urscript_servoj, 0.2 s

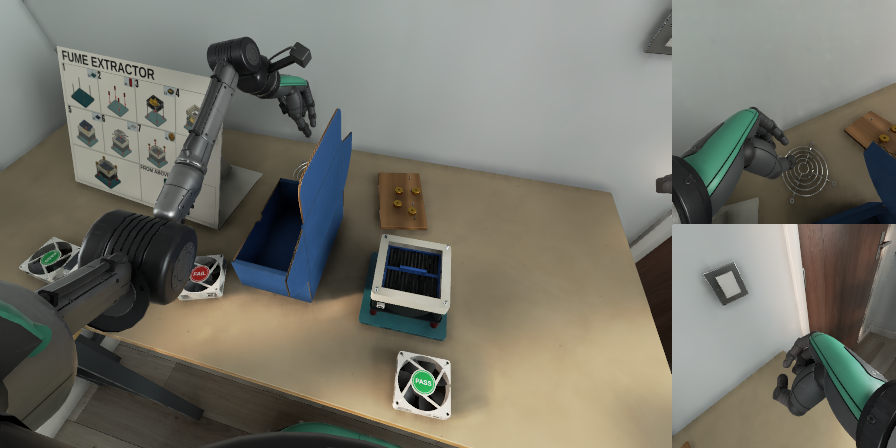R joints 6 69 -9 124 22 -58 121, 537 -334 242, 65 41 -64, 54 -84 1, 4, tips 18 33 106, 18 60 108, 7 44 74, -10 40 66, -21 39 60. L joints 47 14 -4 66 31 -72 4, 666 235 149, 0 -31 -95, -100 0 0, 9, tips 15 -30 125, 15 -63 125, 6 -43 75, -10 -40 66, -21 -39 60. Torso joints 313. Base. Head 15 48. Camera 102 20 563, 60 17 -78, 26 -97 -2
servoj([0.1019, 1.2061, -0.1487, 2.1573, 0.3837, -1.0121, 2.1107]) # right
rq_move(245) # right
set_thumb([0.018, 0.033, 0.106]) # right
set_index([0.018, 0.060, 0.108]) # right
set_middle([0.007, 0.044, 0.074]) # right
set_ring([-0.010, 0.040, 0.066]) # right
set_little([-0.021, 0.039, 0.060]) # right
servoj([0.8136, 0.2510, -0.0759, 1.1603, 0.5346, -1.2594, 0.0782]) # left
rq_move(232) # left
set_thumb([0.015, -0.030, 0.125]) # left
set_index([0.015, -0.063, 0.125]) # left
set_middle([0.006, -0.043, 0.075]) # left
set_ring([-0.010, -0.040, 0.066]) # left
set_little([-0.021, -0.039, 0.060]) # left
set_torso([0.313])
set_base([0.000, 0.000, 0.0000])
set_head([0.2600, 0.8380])

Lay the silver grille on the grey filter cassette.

servoj([0.1009, 1.2067, -0.1480, 2.1571, 0.3841, -1.0110, 2.1107]) # right
rq_move(244) # right
set_thumb([0.018, 0.032, 0.106]) # right
set_ring([-0.010, 0.041, 0.066]) # right
set_little([-0.021, 0.040, 0.060]) # right
servoj([0.7721, 0.2349, -0.0761, 1.0788, 0.5386, -1.1444, 0.0314]) # left
rq_move(231) # left
set_index([0.015, -0.064, 0.126]) # left
set_middle([0.006, -0.043, 0.074]) # left
set_ring([-0.010, -0.040, 0.067]) # left
set_base([0.000, 0.000, -0.0002])
set_head([0.2579, 0.8378])
